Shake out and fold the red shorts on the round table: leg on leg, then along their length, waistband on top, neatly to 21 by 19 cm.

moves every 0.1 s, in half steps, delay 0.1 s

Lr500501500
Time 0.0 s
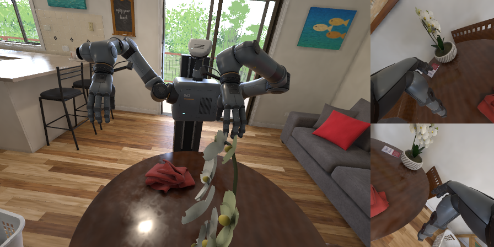C527 R436564389500600499512499401096t517487622i529606624m506607625r482607621e423517501 L539559374500600500488500599096t517513622i529394623m506393625r482393621e611534441

L494506498503502500500t500497501i500502501m500501500r500503500
L484518494503506500500t500488503i500506502m500504501r500505500
L475530492506508500500t500496501i500504501m500505500r500505500
L470534493506510500500t500497501m500503500r500504500
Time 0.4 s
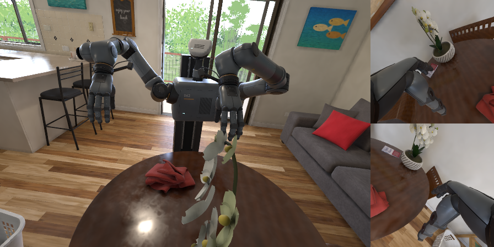C527 R436564389500600499511499401096t517487622i529606624m506607625r482607621e423517501 L536562373500600502491499600094t517507624i529397625m506395625r482397621e610535440

L465538492508510499500t500491502i500506502m500504500r500505500
L462542492508512499500t500497500i500502500m500502500r500502500
L461546491508514499500t500497500i500504500m500507500r500505500
L458548491510514501500i500502499m500505500r501506500
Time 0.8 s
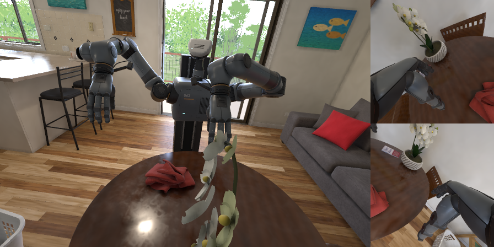C527 R436565389500600499511499401096t517487622i529606624m506607625r482607621e423517501 L529570371501600508500492600084t517501625i528402626m506399625r483401621e605538436

L458552491510514501500t500495499i499507499m500509500r501510500
L455556491510516501500t500496500i500502500m500501500r500503500
L454560493511516499500t500489501i500505501m500503500r500502500
L452562491511516499500t500501500i500502500m500502500r500503500
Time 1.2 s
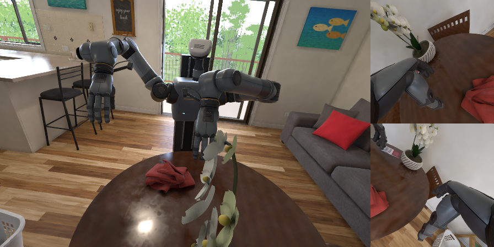C527 R436565389500600499511499401096t517487622i529606624m506607625r482607621e423517501 L518583370504598517512483598074t517497624i528407625m506406625r483409621e596545430

L451560493510518501500t500496499i499508499m500509499r501509500
L453562494510518501500t500494499i499508499m500512500r501512500
L455562494511516499500i499510500m500512500r501512500
L455564494510514498500t500490500i499511500m500512500r500505500
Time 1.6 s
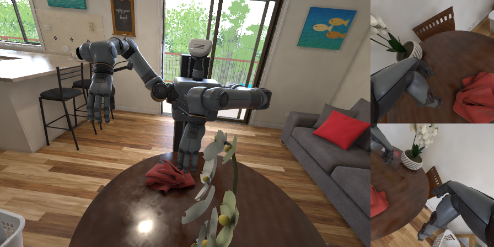C527 R436565389500600499511499401096t517487622i529606624m506607625r482607621e423517501 L509595368506597524523476594060t517492624i527415624m506416625r484418621e588551428

L456564497510512498500t500491500i500505500m500505500r500505500
L456562500508512496500t500497500i500505500m500505500r500503500
L459560502508510496500t500497500i500504500m500503500r500504500
L461558503507510498500t500500499i500501500m500501500
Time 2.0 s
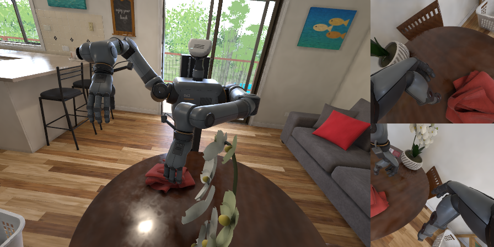C527 R436565389500600499511499401096t517487622i529606624m506607625r482607621e423517501 L499610368512594531532467589043t517484624i526424625m506425625r485425621e574560426

L464554506507510498500t500490498i500505499m500503499
L466550506507508498500t500498500i500502500m500502500r500501500
L469548506507508498500t500498500m500501500
L472544505505508497500t501490498i500506499m500504499r500501500
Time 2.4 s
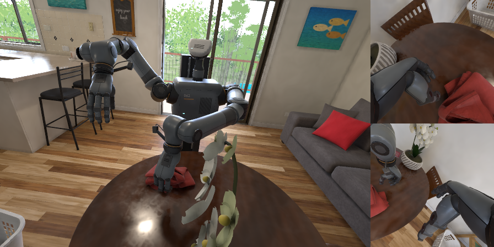C527 R436565389500600499511499401096t517487622i529606624m506607625r482607621e423517501 L492620369515592535536462585035t517479623i526427624m506427624r485427621e566564427

L476538506504506498500t500499500i500501500m500501500
L479534506504506498500t500494500i500503500m500502500
L486524504t499505502i500497501m500499501
hold
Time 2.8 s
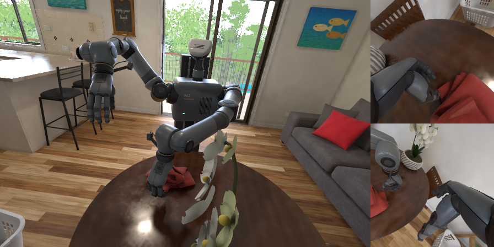C527 R436565389500600499511499401096t517487622i529606624m506607625r482607621e423517501 L487629371519591538540458581029t517475623i526430625m506429624r485427621e555570430

Lm500499500
Lt500502500
hold
L500506500
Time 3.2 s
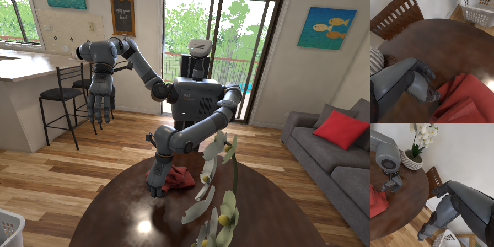C527 R436565389500600499511499401096t517487622i529606624m506607625r482607621e423517501 L487629371519591538540458582034t517479624i526428625m506428624r485427621e555570430

L502518501
L503526503e500504497
L503528503e501502498
L503526503e506504500
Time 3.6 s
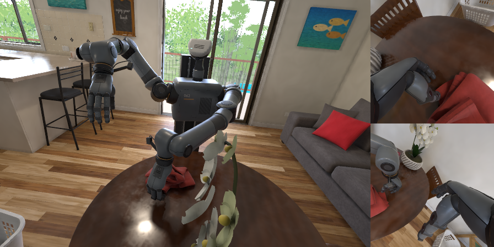C527 R436565389500600499512499401096t517487622i529606624m506607625r482607621e423517501 L487633371519591538540458581034t517479624i526428625m506428624r485427621e555571430

L503524505e505504497
L505518507
L505512509
L507506511
